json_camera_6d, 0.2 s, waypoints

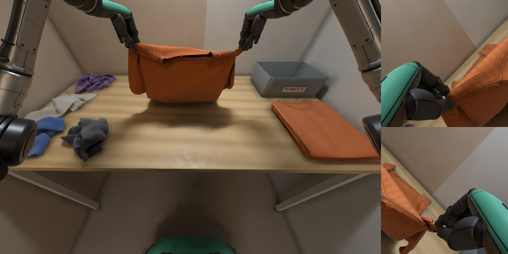R 184 -277 436, -8 49 87, -30 -84 45, 0, tips 14 44 123, 23 53 126, 5 41 123, -12 47 122, -28 49 109. L -195 -279 436, 8 49 87, -30 84 -45, 0, tips 17 -43 125, 22 -57 127, 4 -46 125, -12 -47 121, -28 -49 109. Base. Head 0 34. Camera 425, 0 -69 -72
{"right": {"position": [0.184, -0.277, 0.436], "rotation": [-0.950, 0.227, -0.214, -0.302, -0.843, 0.446], "gripper": 0.000, "thumb": [0.014, 0.044, 0.123], "index": [0.023, 0.053, 0.126], "middle": [0.005, 0.041, 0.123], "ring": [-0.012, 0.047, 0.122], "little": [-0.028, 0.049, 0.109]}, "left": {"position": [-0.195, -0.279, 0.436], "rotation": [0.951, 0.222, -0.215, -0.298, 0.844, -0.447], "gripper": 0.000, "thumb": [0.017, -0.043, 0.125], "index": [0.022, -0.057, 0.127], "middle": [0.004, -0.046, 0.125], "ring": [-0.012, -0.047, 0.121], "little": [-0.028, -0.049, 0.109]}, "base": [0.000, 0.000, 0.000], "head": [-0.001, 0.601]}

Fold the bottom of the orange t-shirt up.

{"right": {"position": [0.186, -0.288, 0.444], "rotation": [-0.950, 0.228, -0.212, -0.301, -0.846, 0.441], "gripper": 0.000, "thumb": [0.022, 0.082, 0.099], "index": [0.017, 0.024, 0.112], "middle": [0.006, 0.035, 0.118], "ring": [-0.012, 0.048, 0.122], "little": [-0.028, 0.049, 0.109]}, "left": {"position": [-0.195, -0.289, 0.445], "rotation": [0.952, 0.221, -0.213, -0.296, 0.845, -0.445], "gripper": 0.000, "thumb": [0.022, -0.086, 0.097], "index": [0.019, -0.028, 0.113], "middle": [0.006, -0.035, 0.118], "ring": [-0.012, -0.047, 0.121], "little": [-0.028, -0.050, 0.109]}, "base": [-0.012, 0.000, 0.001], "head": [-0.001, 0.601]}
